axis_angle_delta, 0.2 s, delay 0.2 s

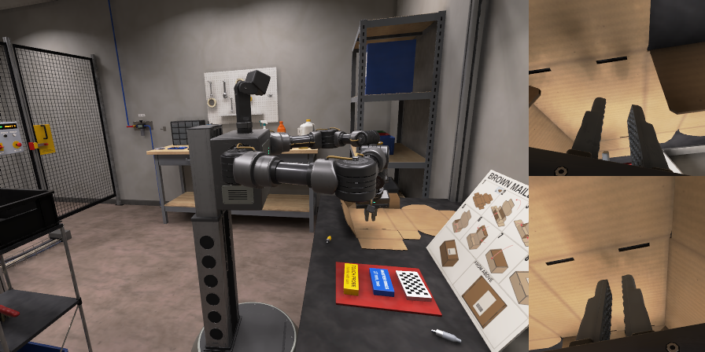R 531 -88 45, 7 44 -90, -100 5 -5, 13. L 597 100 57, -2 -52 -85, 91 -36 20, 24. Base. Camera 281 -1149 476, -13 96 -24, 99 13 -5

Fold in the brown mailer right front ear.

right position: -3.3 -8.7 0.8; rotation: -0.98 -0.18 -0.09 5.7; gripper: 0.0
left position: -0.8 -10.2 -0.5; rotation: -0.16 0.55 0.82 14.1; gripper: 4.7
base: 0.0 0.0 0.0
